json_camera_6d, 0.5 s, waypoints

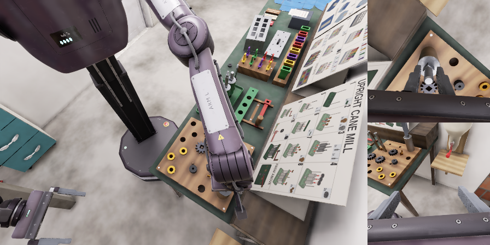R -321 275 516, 87 29 41, -5 86 -50, 110. L 146 224 606, 9 50 86, -100 6 6, 29. Base. Camera 766, -9 -51 -86
{"right": {"position": [-0.321, 0.275, 0.516], "rotation": [0.496, -0.416, -0.762, -0.050, 0.863, -0.503], "gripper": 0.110}, "left": {"position": [0.146, 0.224, 0.606], "rotation": [0.019, 0.862, -0.507, -0.996, 0.060, 0.064], "gripper": 0.029}, "base": [0.000, 0.000, 0.000]}

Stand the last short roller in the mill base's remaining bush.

{"right": {"position": [-0.321, 0.275, 0.516], "rotation": [0.497, -0.416, -0.762, -0.050, 0.862, -0.504], "gripper": 0.110}, "left": {"position": [0.146, 0.224, 0.607], "rotation": [0.020, 0.861, -0.507, -0.996, 0.061, 0.065], "gripper": 0.007}, "base": [0.000, 0.000, 0.000]}
